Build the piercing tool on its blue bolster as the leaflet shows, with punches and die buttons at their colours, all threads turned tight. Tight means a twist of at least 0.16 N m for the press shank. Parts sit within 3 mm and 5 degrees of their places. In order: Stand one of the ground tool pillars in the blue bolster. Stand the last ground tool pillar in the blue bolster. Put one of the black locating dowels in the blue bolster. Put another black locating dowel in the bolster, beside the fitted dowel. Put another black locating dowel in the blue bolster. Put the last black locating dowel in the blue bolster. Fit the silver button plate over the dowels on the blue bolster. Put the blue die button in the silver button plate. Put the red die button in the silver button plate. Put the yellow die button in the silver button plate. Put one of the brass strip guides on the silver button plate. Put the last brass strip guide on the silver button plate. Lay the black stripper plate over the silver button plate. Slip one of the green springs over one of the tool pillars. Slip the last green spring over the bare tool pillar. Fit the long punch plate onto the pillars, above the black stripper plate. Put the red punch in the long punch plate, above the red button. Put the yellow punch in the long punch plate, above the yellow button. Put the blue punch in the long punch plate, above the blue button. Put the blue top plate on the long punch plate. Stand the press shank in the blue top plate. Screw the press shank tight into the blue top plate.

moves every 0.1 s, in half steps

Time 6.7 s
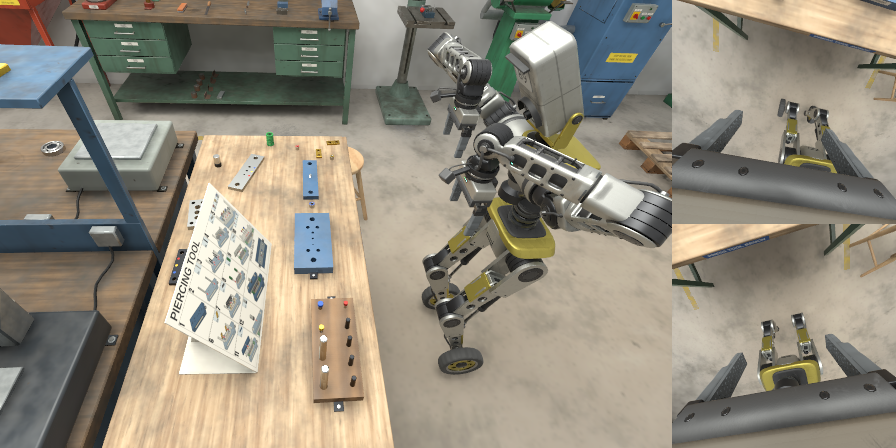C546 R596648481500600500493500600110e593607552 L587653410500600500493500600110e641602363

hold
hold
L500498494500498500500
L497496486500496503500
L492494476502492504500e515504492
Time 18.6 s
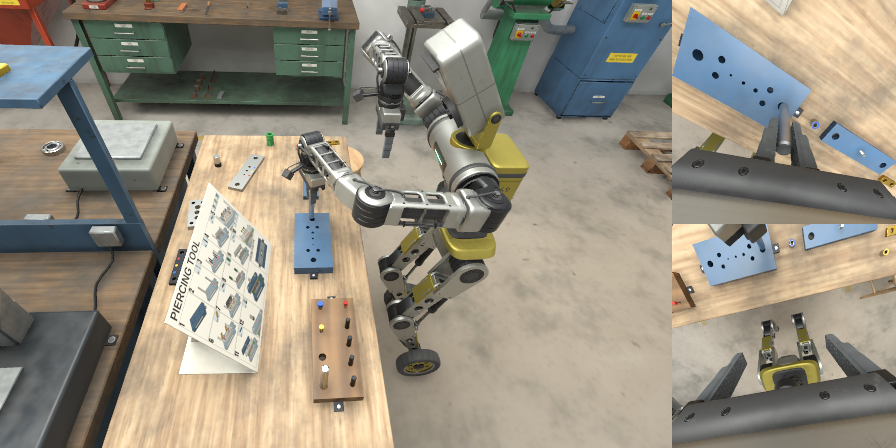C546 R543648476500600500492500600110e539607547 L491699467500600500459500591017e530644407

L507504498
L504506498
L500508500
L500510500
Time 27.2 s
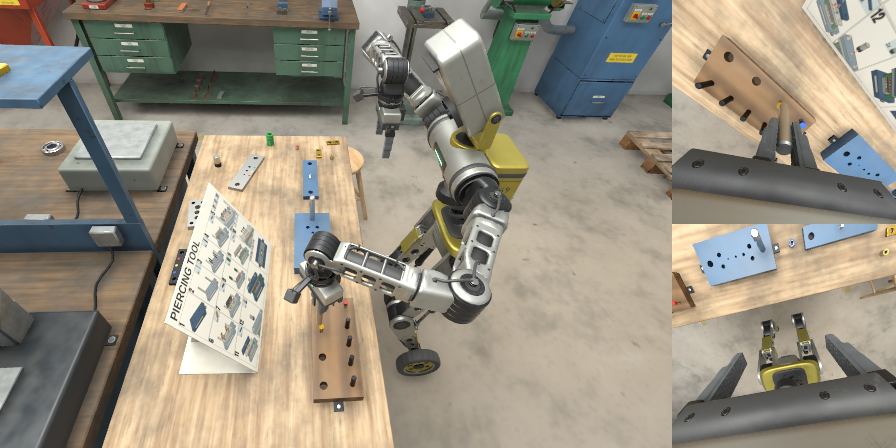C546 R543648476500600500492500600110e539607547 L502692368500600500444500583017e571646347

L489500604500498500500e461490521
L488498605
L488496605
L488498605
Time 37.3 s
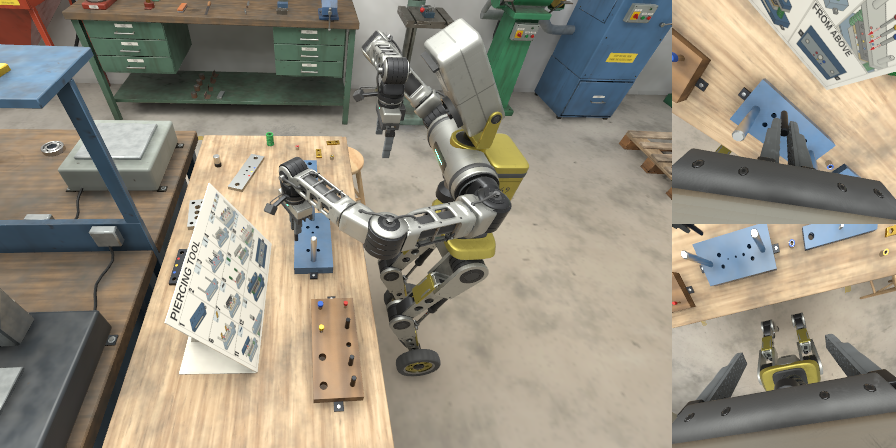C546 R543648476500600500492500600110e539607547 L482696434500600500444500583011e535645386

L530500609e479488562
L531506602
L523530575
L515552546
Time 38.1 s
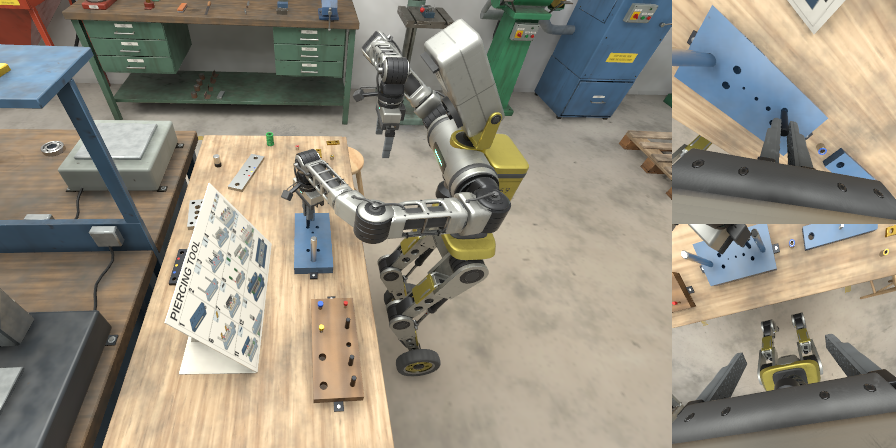C546 R543648476500600500492500600110e539607547 L489708458500600500444500583011e531650399

hold
hold
L499502499
L499504499
L499508499
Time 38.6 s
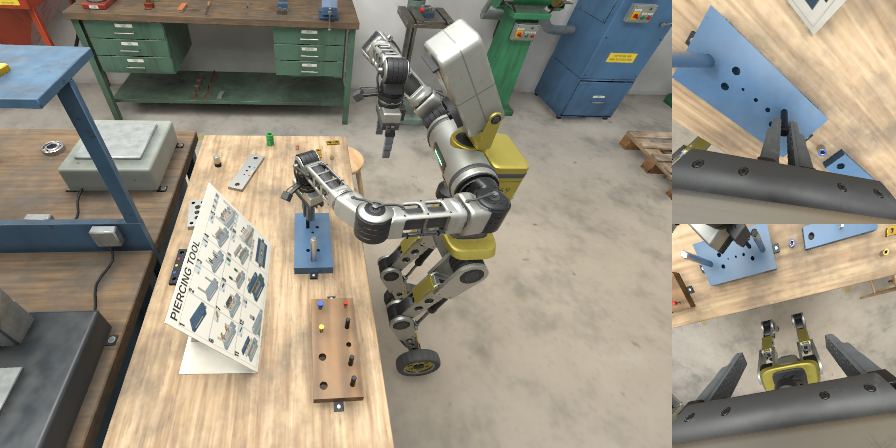C546 R543648476500600500492500600110e539607547 L489709457500600500444500583011e531650399

L500510500
L500510500
L500510500
L500510500
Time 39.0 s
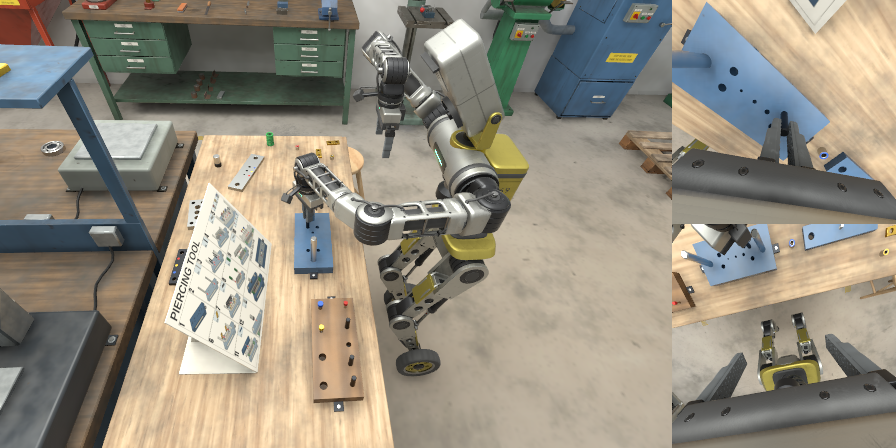C546 R543648476500600500492500600110e539607547 L489711457500600500444500583011e531651399

L500510500
L500510500
L500510500
L500510500
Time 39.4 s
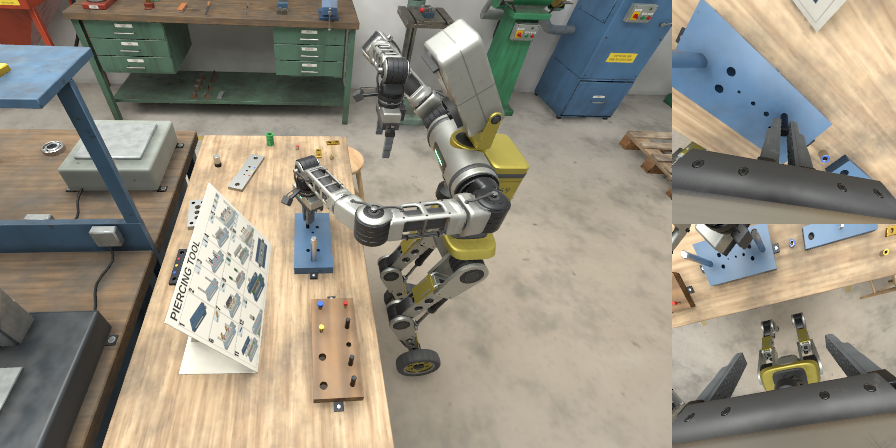C546 R543648476500600500492500600110e539607547 L489713457500600500444500583011e531652399

L500510500
L500510500
L500508500
L500506500
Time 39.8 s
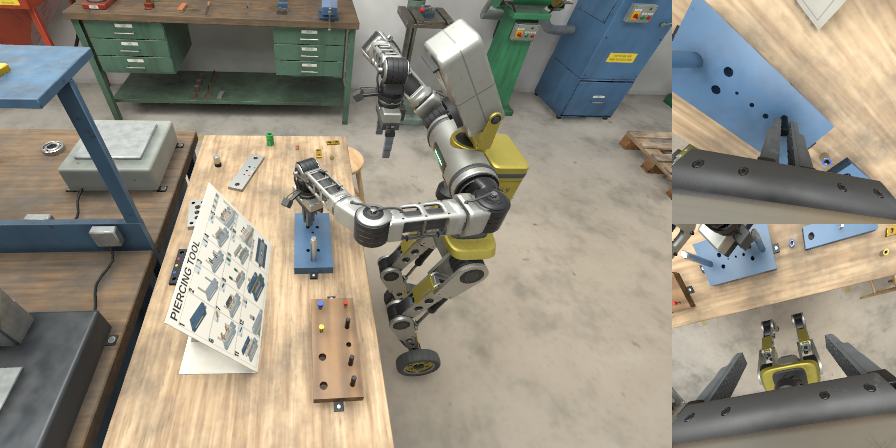C546 R543648476500600500492500600110e539607547 L489715457500600500444500583011e531654399

hold
hold
L500502500500500500510
L500500500500500500508
hold
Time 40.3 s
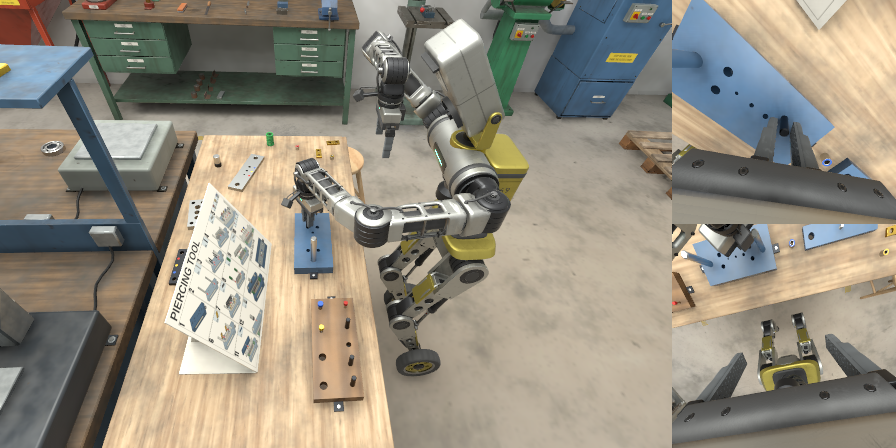C546 R543648476500600500492500600110e539607547 L489715457500600500444500583019e531654399

hold
L500492500
L500476500
L503454497
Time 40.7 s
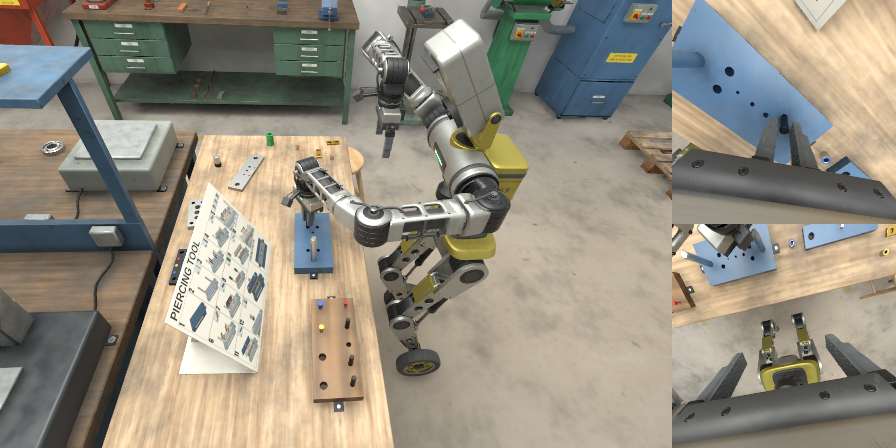C546 R543648476500600500492500600110e539607547 L489713457500600500444500583019e531653399

L505432494e501460493
L523434475500500500503
L550460445
L569486422499500499503
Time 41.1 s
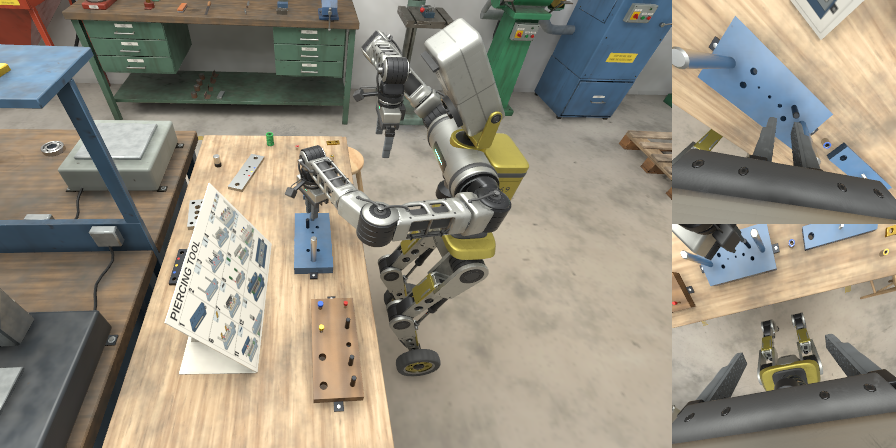C546 R543648477500600500492500600110e539607547 L494701452500600500444500583022e533646391

L574496413
L568500408
L560502403e562498402
L547502396501500499503e568498411
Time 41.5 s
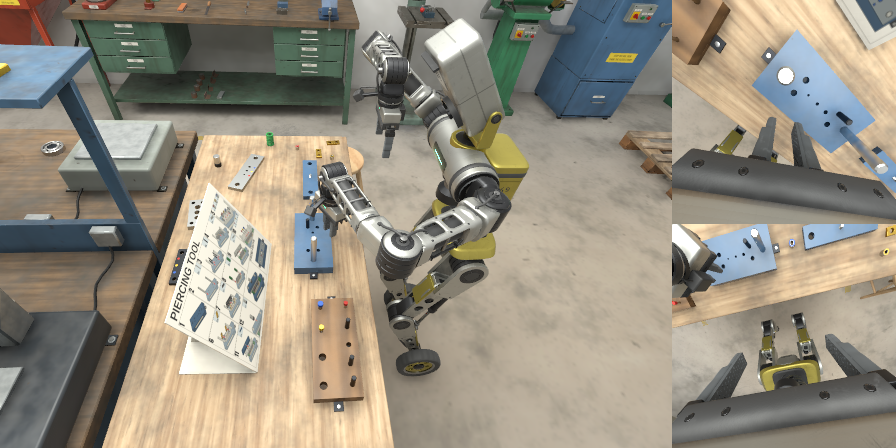C546 R543648476500600500492500600110e539607547 L508701432500600499444500583023e544646370

L534502392e574504416
L525502387e578502427
L521500386
L519500387
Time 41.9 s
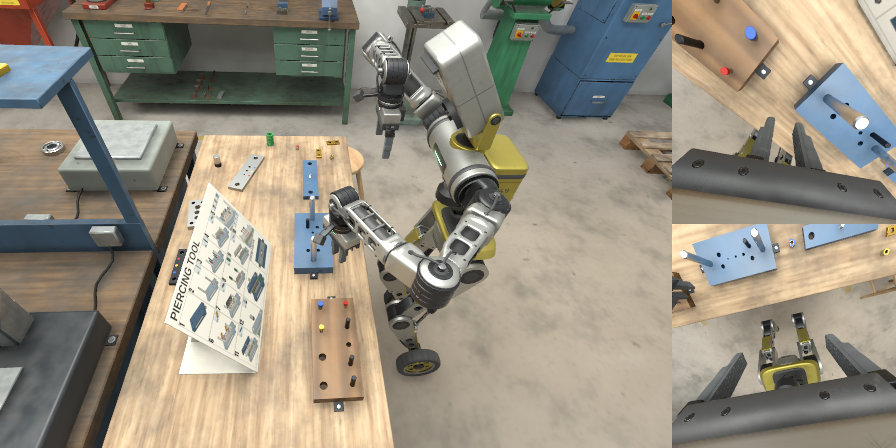C546 R543649476500600500492500600110e539608547 L514701409500600500444500583026e561647354

L518498389
L516500387499498499503
L516500387
L518500392e571500473
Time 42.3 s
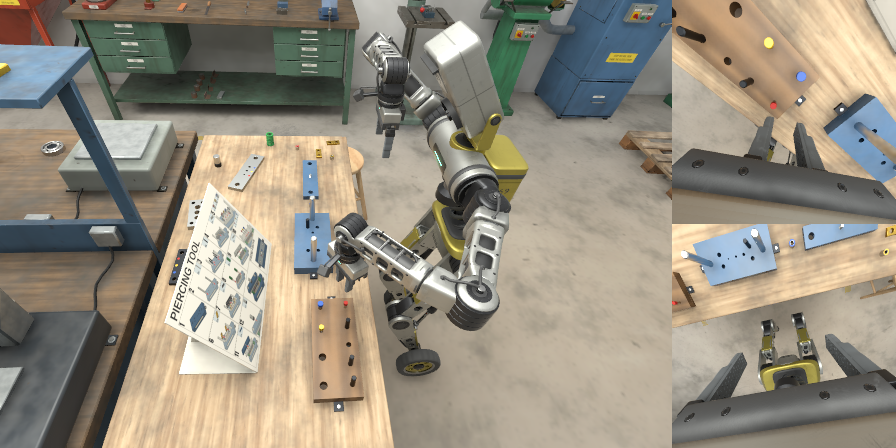C546 R543648476500600500492500600110e539608547 L518700385500600500443500582029e578649345

L516502400
L512508424
L507520454
L502520480
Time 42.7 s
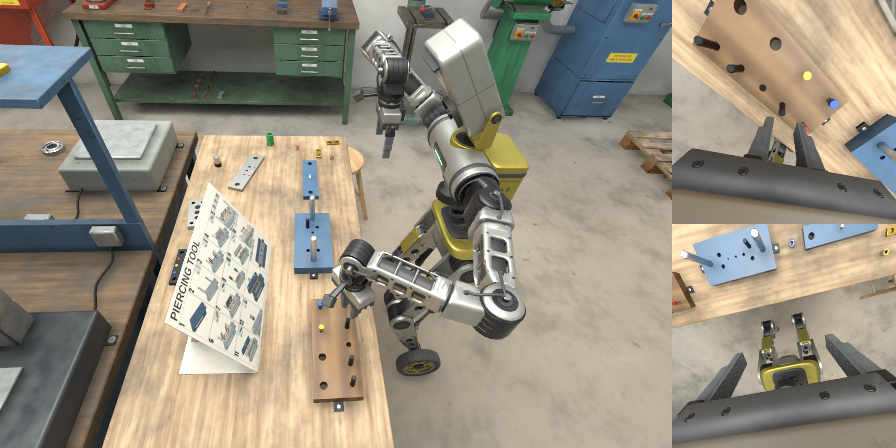C546 R543648476500600500492500600110e539607547 L521702369500600500443500582029e588649342

hold
hold
hold
hold
L499514501
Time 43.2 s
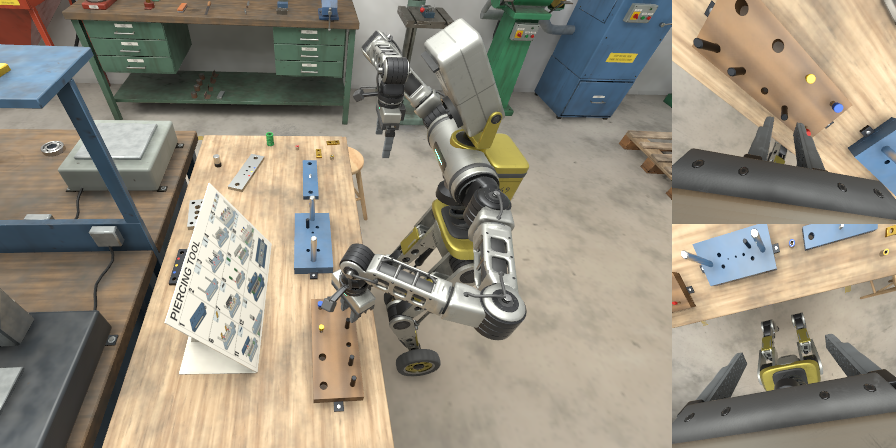C546 R543648476500600500492500600110e539607547 L521704368500600500443500582029e588649341

L499528501
L501540501
L501542501
L500540500
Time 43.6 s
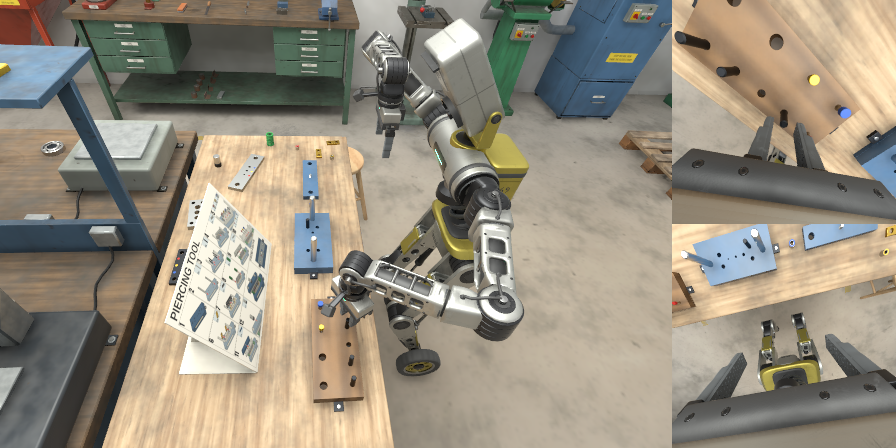C546 R543648476500600500492500600110e539607547 L521711368500600500443501582029e587651342

L500532500
L500518500
hold
hold
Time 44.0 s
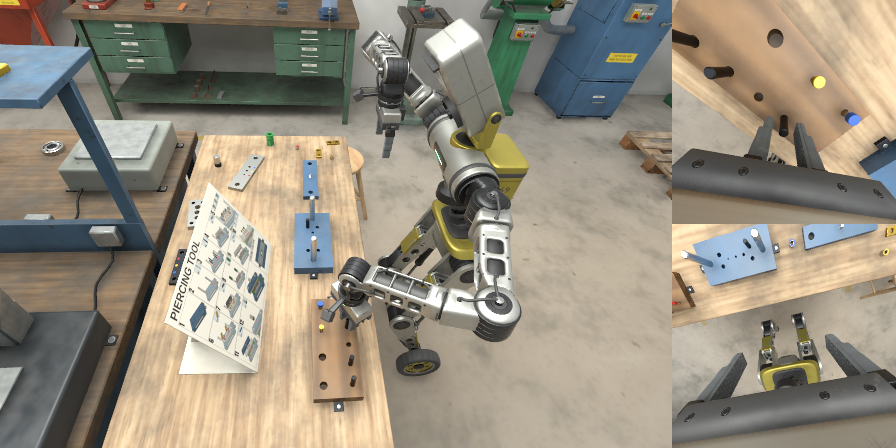C546 R543648476500600500492500600110e539607547 L521716368500600500443500582029e587652342

L500500500501500501471
hold
hold
hold
L500496500
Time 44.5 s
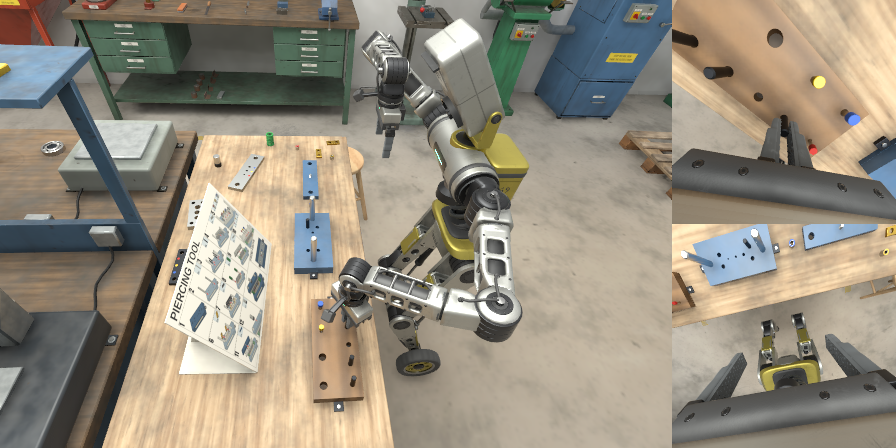C546 R543648476500600500492500600110e539607547 L521716368500600500443500582011e588652341

L500486500
L499472501
L499456504
L498446509
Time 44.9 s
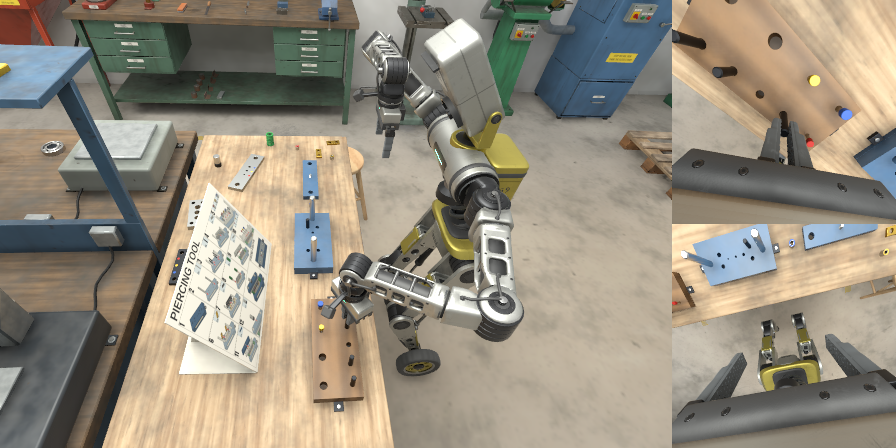C546 R543648476500600500492500600110e539607547 L521710369500600500443500582011e588651341

L493432526
L488422546499500499500
L483426569e450472516
L478444586
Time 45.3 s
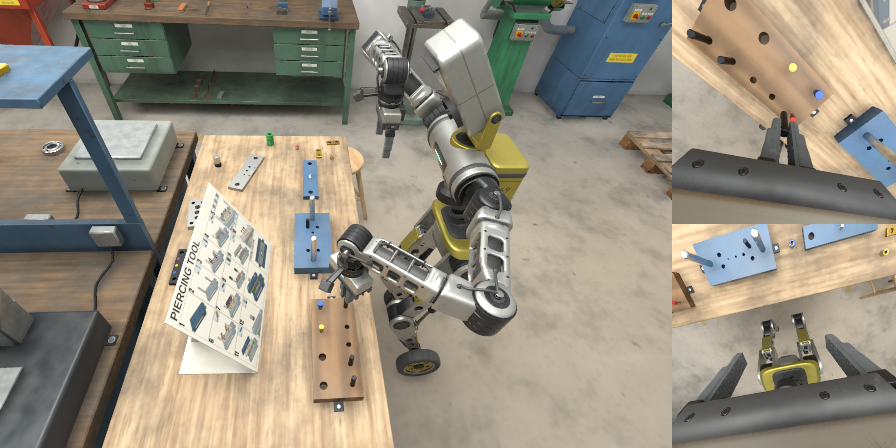C546 R543648476500600500492500600110e539607547 L518695378500600500443500582011e581647343

L475468599
L471488606
L471500609
L471500609
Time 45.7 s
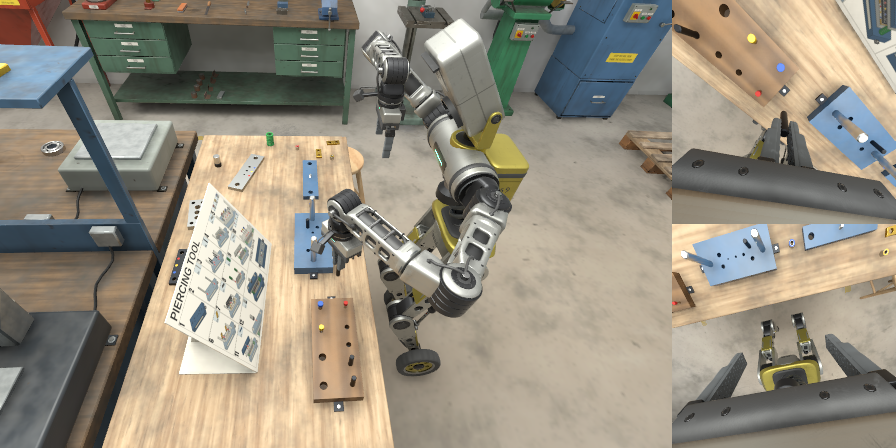C546 R543648476500600500492500600110e539607547 L513691399501600499443501582011e565644351

L472500607e426484557
L472500607
L471500609501502501500
L471500609
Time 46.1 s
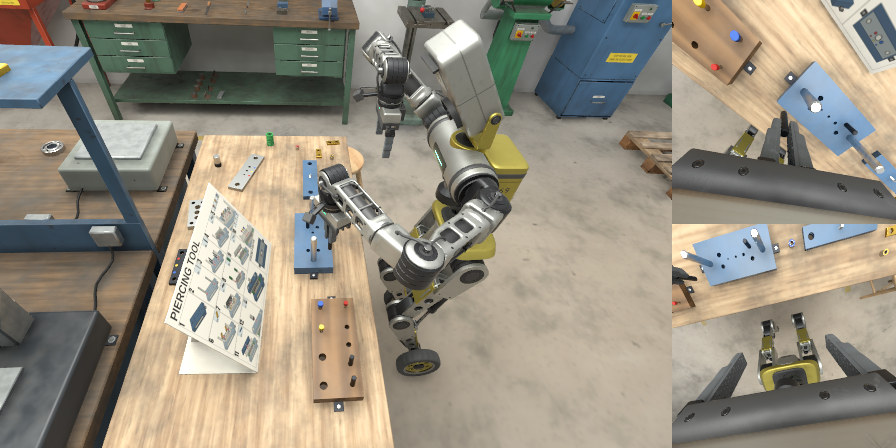C546 R543648476500600500492500600110e539607547 L507691423500600500444501583011e549642365

L472500607
L472502607
L473518603
L474538596e460508585
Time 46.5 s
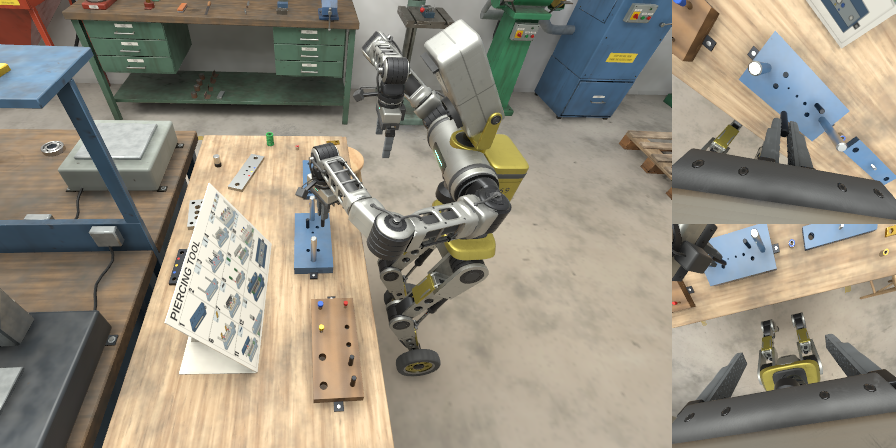C546 R543648476500600500492500600110e539607547 L501692445500600500444501583011e537642383

L479558576e472522566
L485566552e482528546
L491560527e491528524
L495542512e496522510
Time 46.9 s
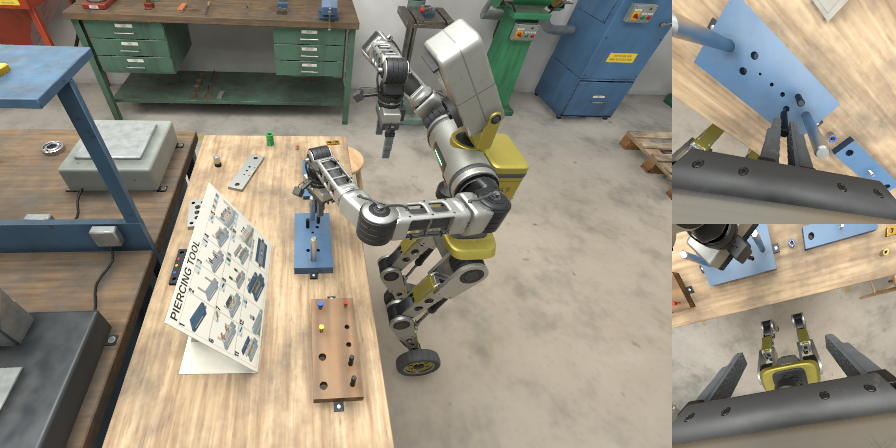C546 R543648476500600500492500600110e539607547 L497705458500600500444500583011e532647395

L499522504
hold
hold
hold
L499502499
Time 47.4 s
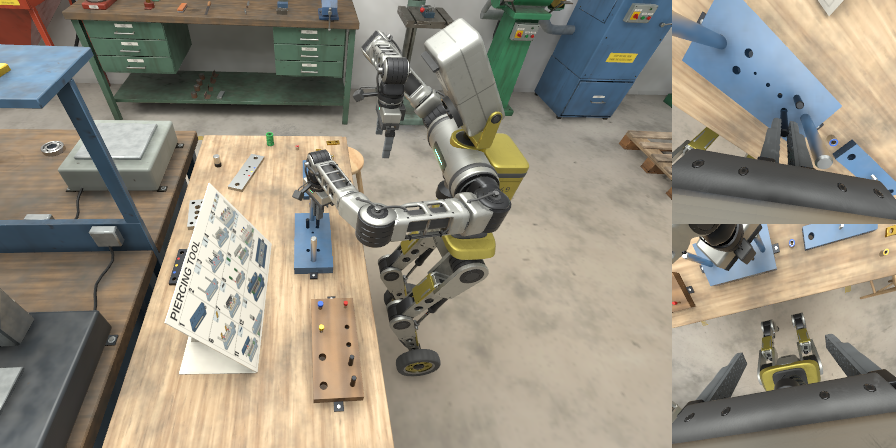C546 R543648476500600500492500600110e539607547 L497708458500600500444500583011e532648395

L499506499
L500508497
L500510497
L500510500
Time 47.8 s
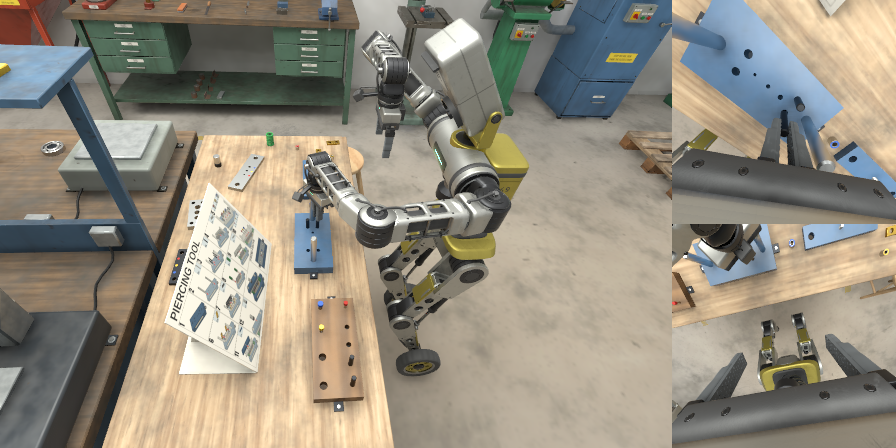C546 R543648476500600500492500600110e539607547 L497709458500600500444500583011e532649395

L500510500
L500510500
L500510500
L500510500
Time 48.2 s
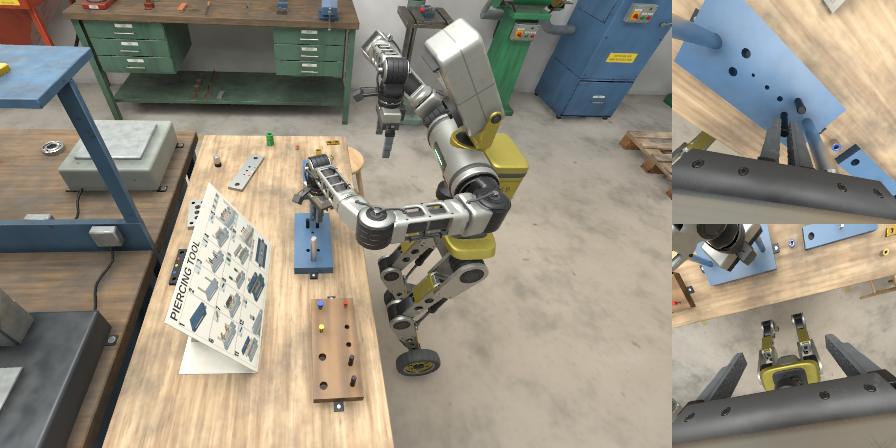C546 R543648476500600500492500600110e539607547 L497711458500600500444500583011e532651395

L500510500
L500510500
L500510500
L500510500
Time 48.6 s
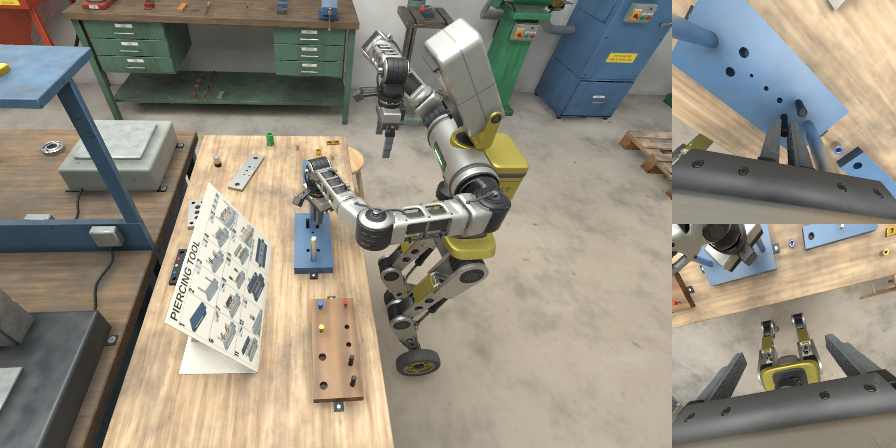C546 R543648476500600500492500600110e539607547 L497714458500600500444500583011e532652395

L500510500
L500508500
hold
hold
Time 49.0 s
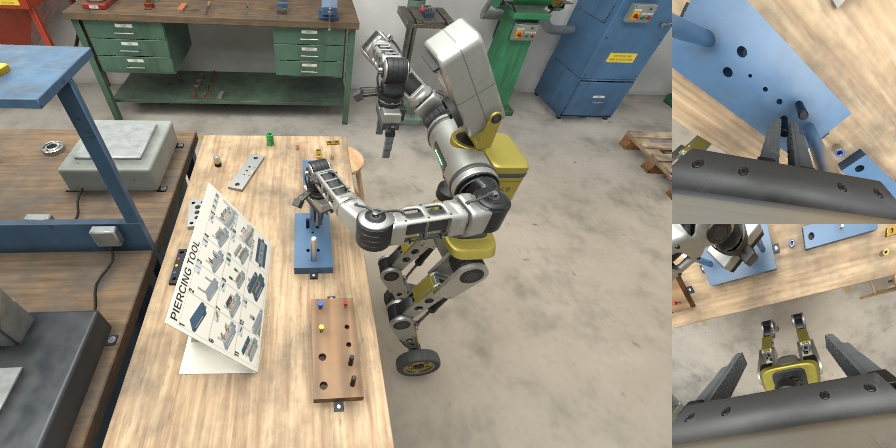C546 R543648476500600500492500600110e539607547 L497715458500600500444500583011e532653395

L500502500500500500510
L500502500500500500508
L500500500
hold
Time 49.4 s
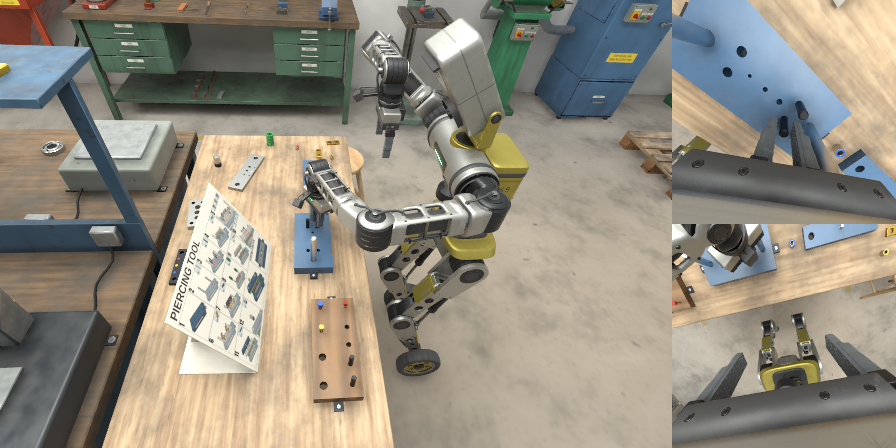C546 R543648476500600500492500600110e539607547 L497715458500600500444500583021e532653395

L500496500
L500484500
L501470499
L503458494
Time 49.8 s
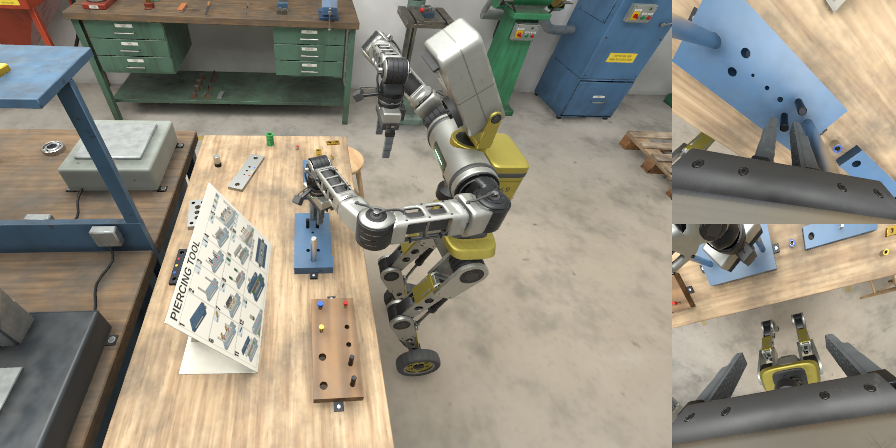C546 R543648476500600500492500600110e539607547 L497711458500600500444500583019e532651395

L505456486
L517470458
L531488428e528486425
L540498406500500500503
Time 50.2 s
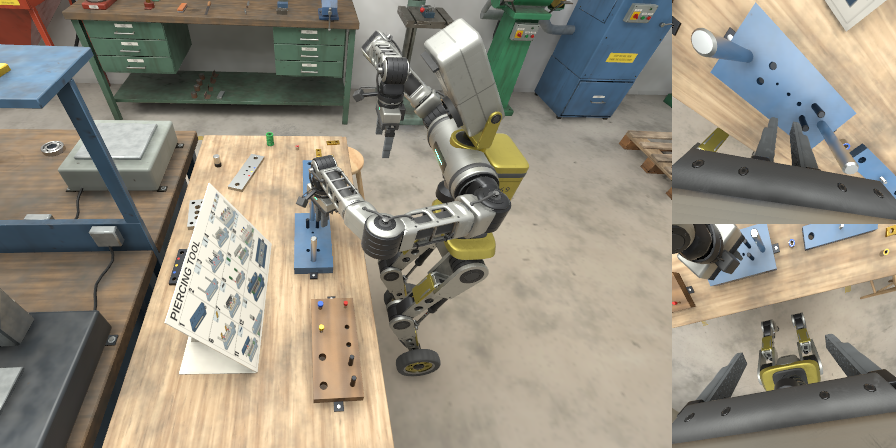C546 R543648476500600500492500600110e539607547 L502706447499600500444500583019e535648386

L544502399
L542502398
L542500398
L541500396
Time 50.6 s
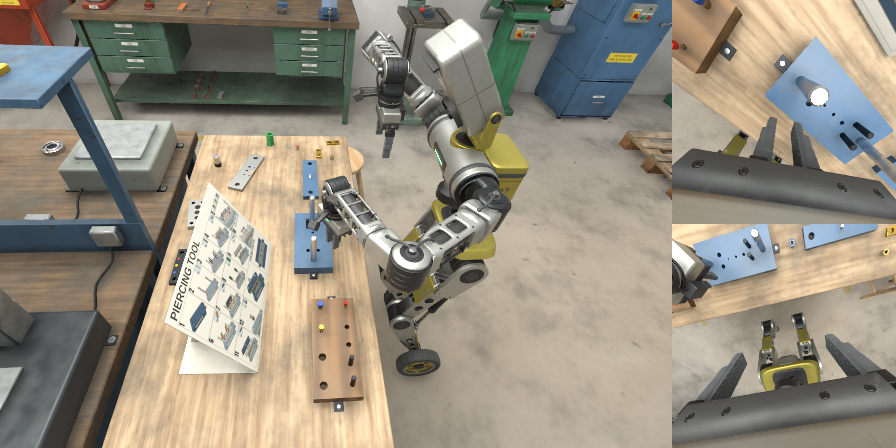C546 R543648476500600500492500600110e539607547 L511706425499600500444499583022e547648366

L539500395e577496424
L535500394499500499503
L532498394
L528500393
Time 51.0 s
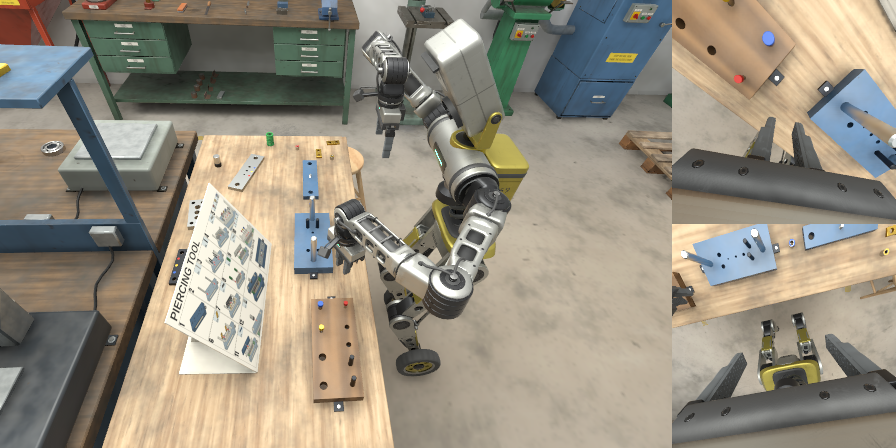C546 R543648476500600500492500600110e539607547 L518706402499600500444500583025e565648351

L525500390
L521498392
L517498390
L512498389500498500503
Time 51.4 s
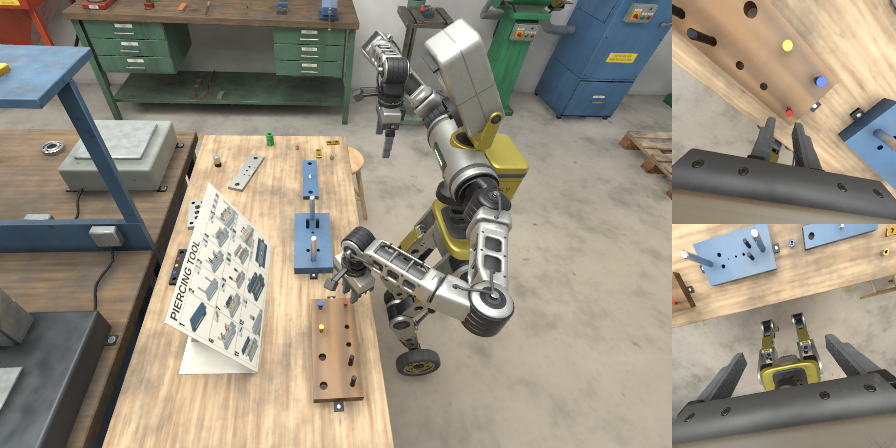C546 R543648476500600500492500600110e539607547 L522705379500600500444500583026e583649343

L509498389
L507496389499500499500
L504496389
L501496390
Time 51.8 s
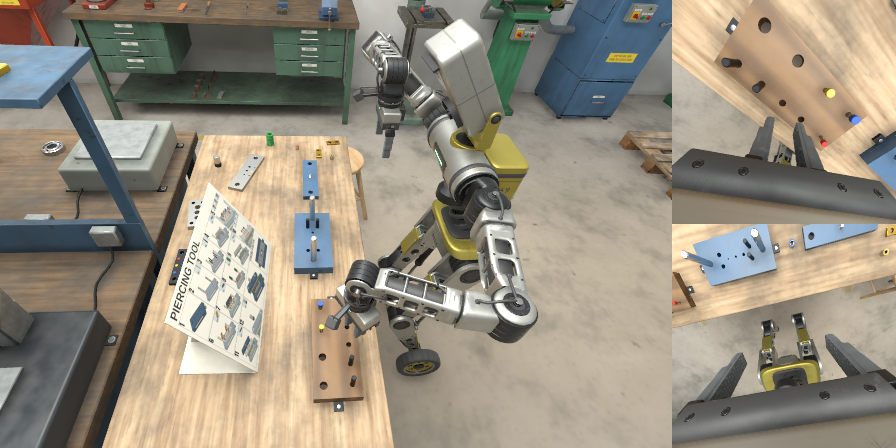C546 R543648476500600500492500600110e539607547 L523705355500600500444500583028e593650340

L501498390
L501498398499500501503
L503498411
L501498433
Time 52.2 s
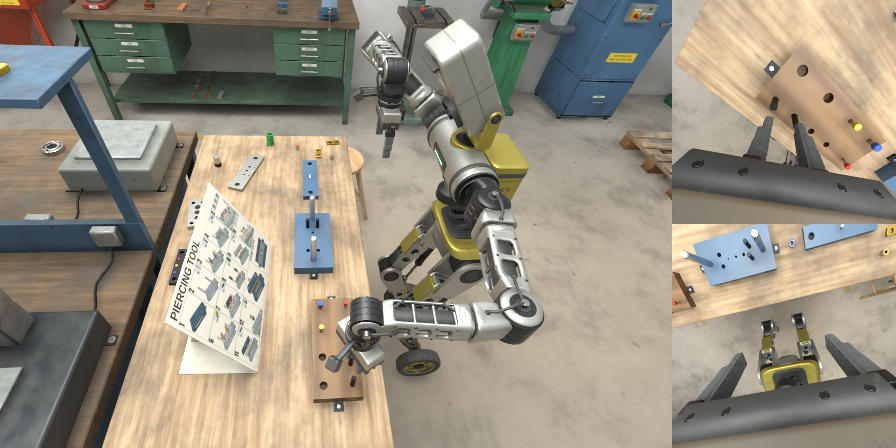C546 R543648476500600500492500600110e539607547 L524704335500600500444500583031e596650340

L500498456
L499498480
L500500494
hold
hold
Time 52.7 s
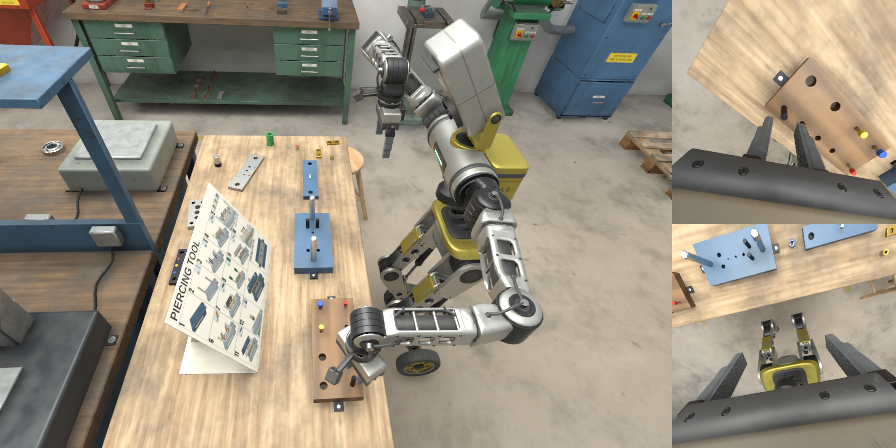C546 R543648476500600500492500600110e539607547 L524704331499600500444500583031e596651340

L500514500e497496500
L500528500501500499500e499498499
L499538501e496502499
L500542500e497506500
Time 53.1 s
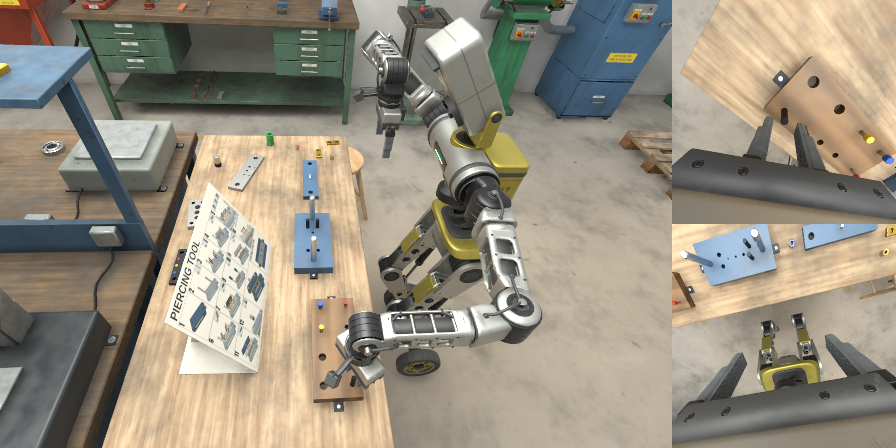C546 R543648476500600500492500600110e539607547 L524709331500600500444500583031e595650340

L500538500e499504499
L500532500e499504499
L499518501e499502499
hold
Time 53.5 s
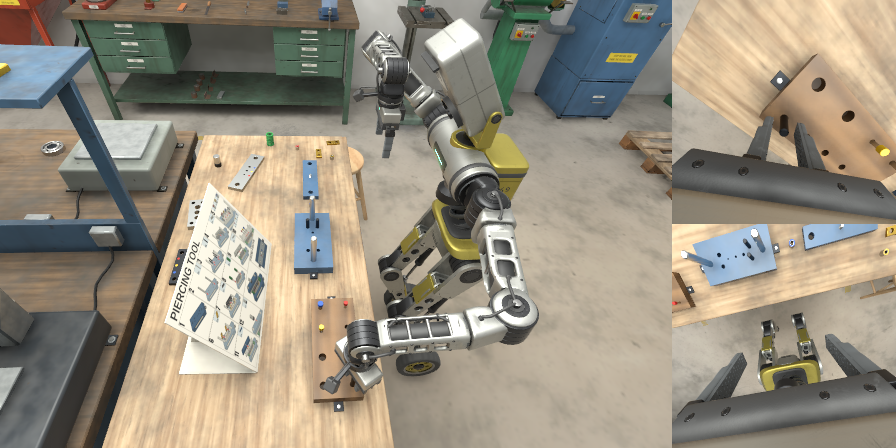C546 R543648476500600500492500600110e539607547 L524716331500600500444500583031e595651340

hold
hold
L501500499500500500469
hold
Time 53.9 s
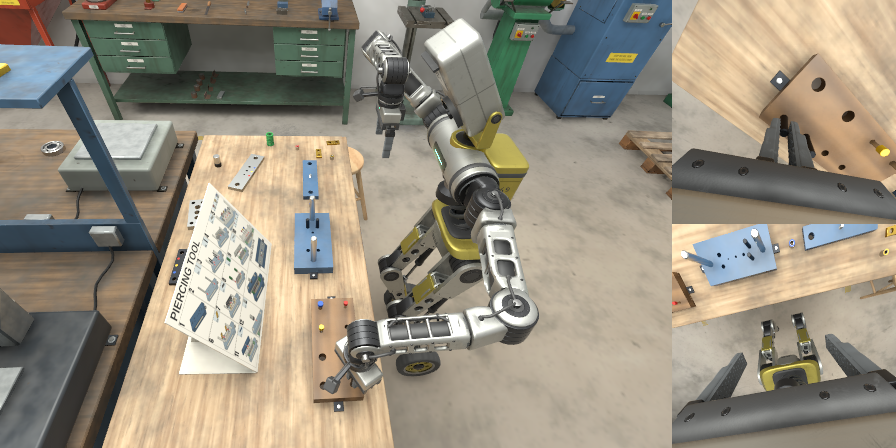C546 R543648476500600500492500600110e539607547 L524716331500600500444500583011e595651340

L500500500
hold
L500492500
L500480500
L500464500
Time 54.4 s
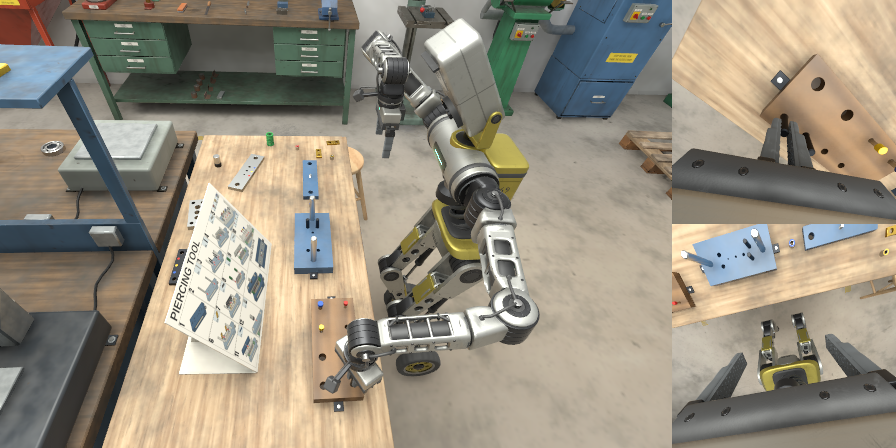C546 R543648476500600500492500600110e539607547 L524714331500600500444500583011e595651340

L500452500
L500436500
L499418501
L499402504
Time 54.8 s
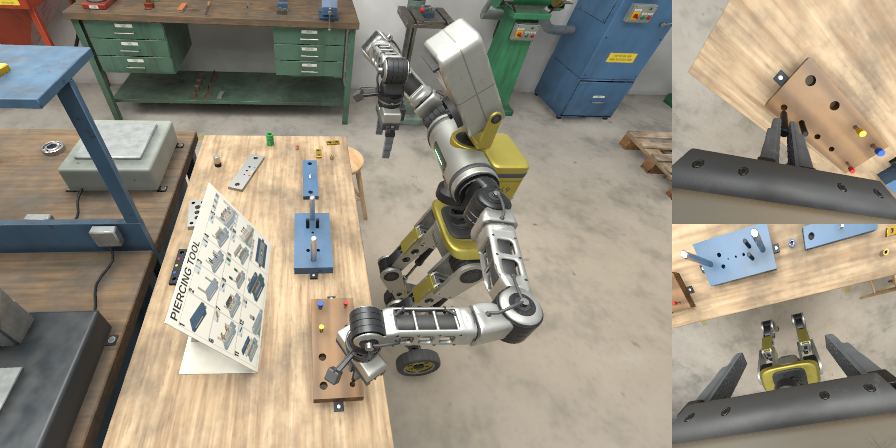C546 R543648476500600500492500600110e539607547 L524700331500600500444500583011e595649340

L495396512
L489406533
L479428562499500499500e469480507
L473456586e465476509
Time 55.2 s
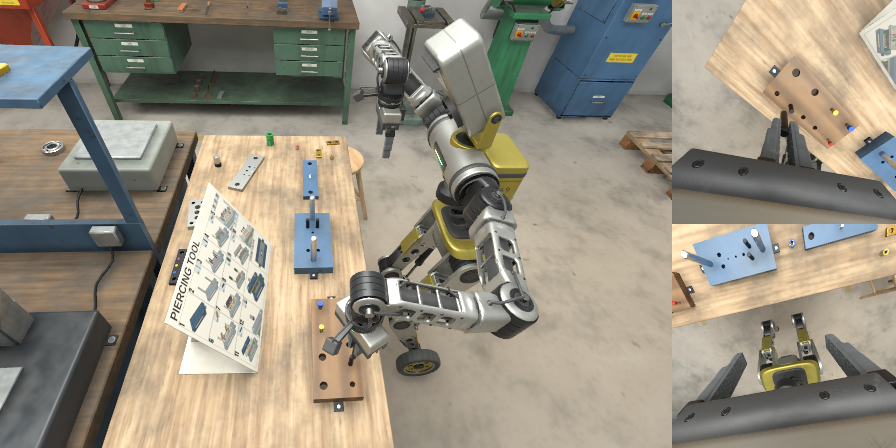C546 R543648476500600500492500600110e539607547 L521681338500600500444500583011e591646341

L467480598e461482510
L465496603
L465500606
L465500606
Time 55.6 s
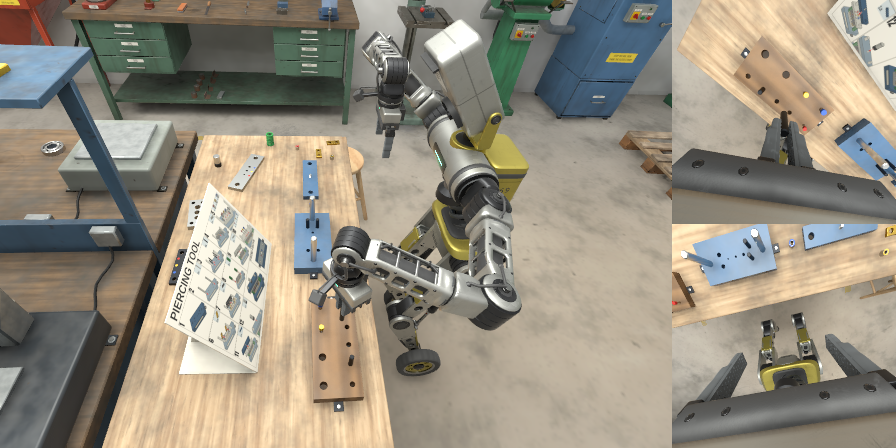C546 R543648476500600500492500600110e539607547 L514679359501600499444501583011e582643344

L466500605
L466500605
L466502605
L466500605
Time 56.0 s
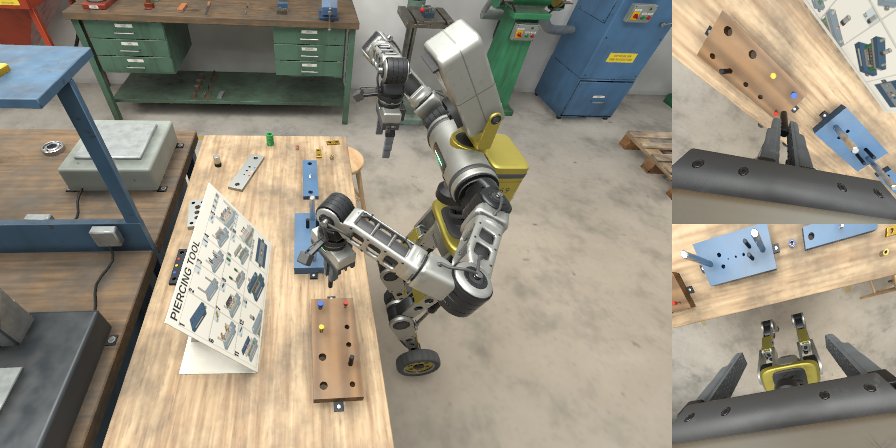C546 R543648476500600500492500600110e539607547 L507679382501600499444501583011e569641349

L466500605e435482544
L465500603
L463500605
L466500605
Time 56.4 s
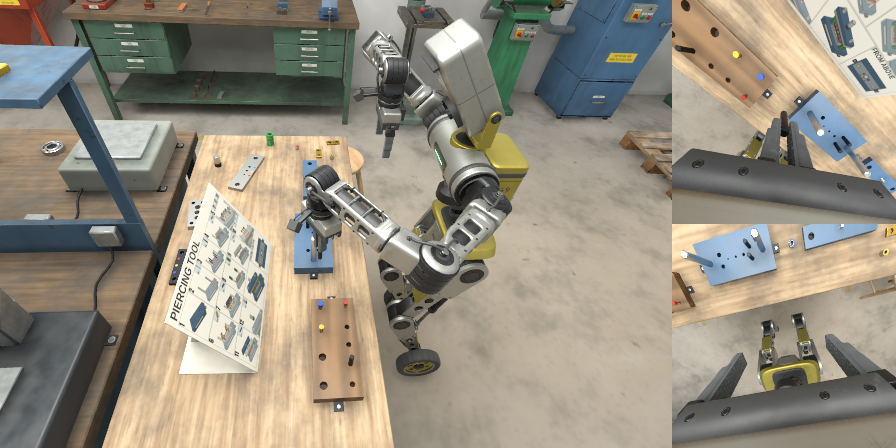C546 R543648476500600500492500600110e539607547 L500679404501600499444501583011e554638360

L466500605
L466508602e444494570
L467526598e449502570
L475554578e464514554
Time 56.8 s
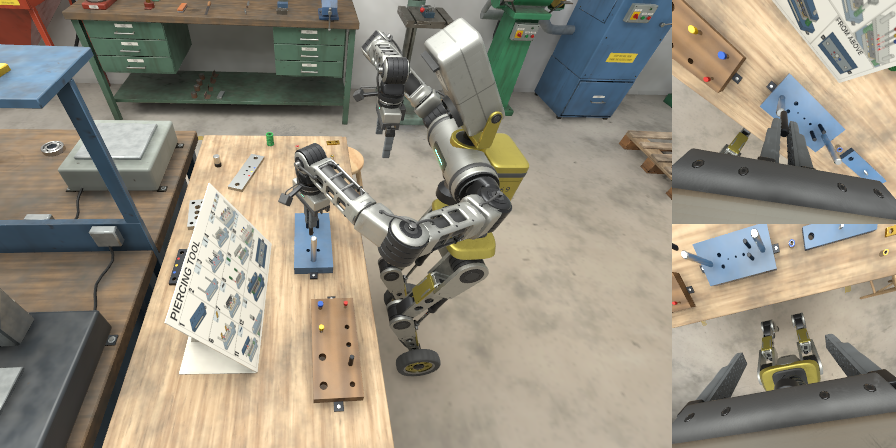C546 R543648476500600500492500600110e539607547 L492681426501600499444501583011e542637375

L485584546
L492596520
L499594504
L500578500
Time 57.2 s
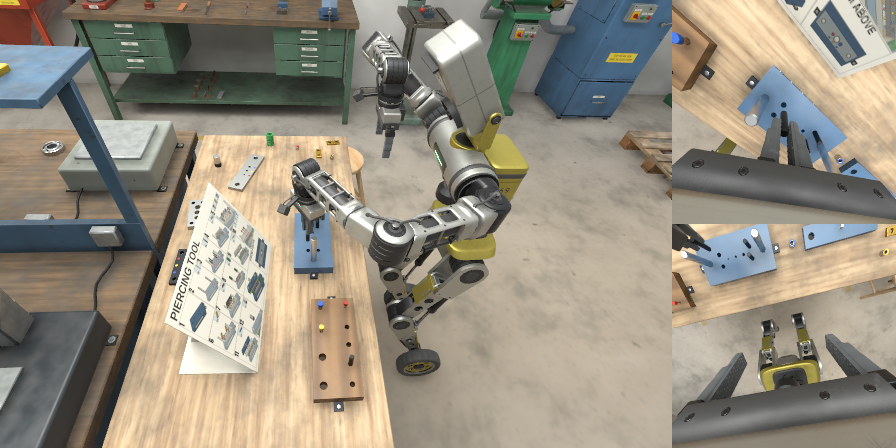C546 R543648476500600500492500600110e539607547 L490700433501600500444501583011e539645379

L501554499
L500530500
L500512500
hold
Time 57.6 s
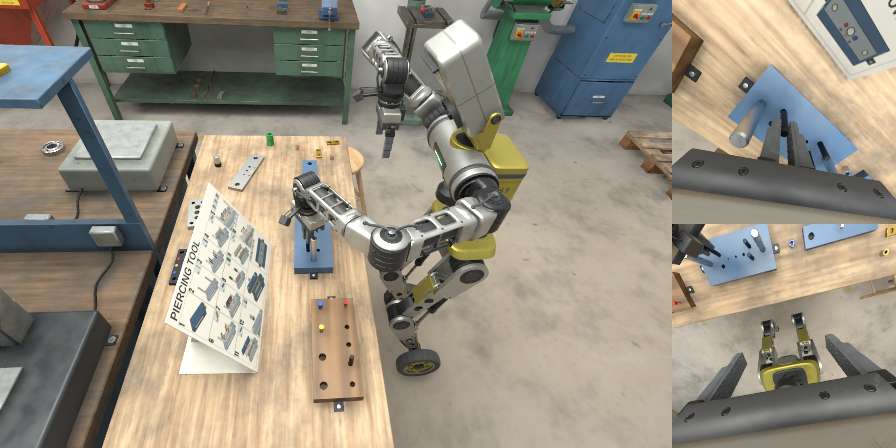C546 R543648476500600500492500600110e539607547 L490708433501600500444500583011e538650379

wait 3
L501502499
L501506499
L501510499
L501510499
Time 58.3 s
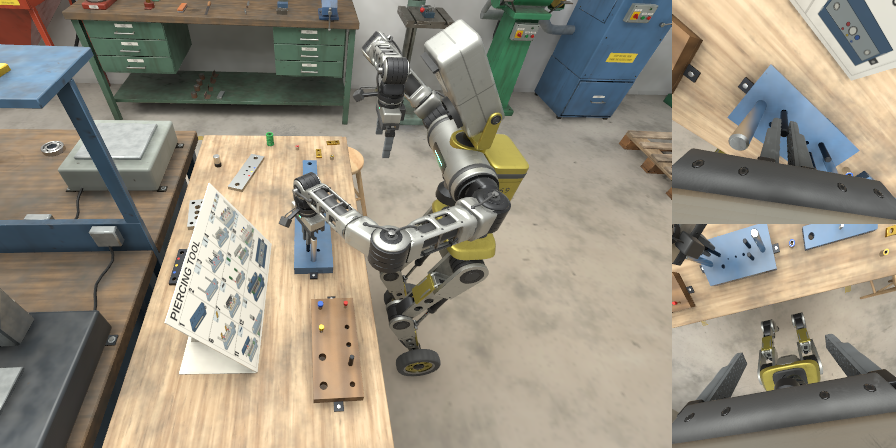C546 R543648476500600500492500600110e539607547 L491709432500600500444500583011e539650379

L501510499
L500510500
L500510500
L500512500
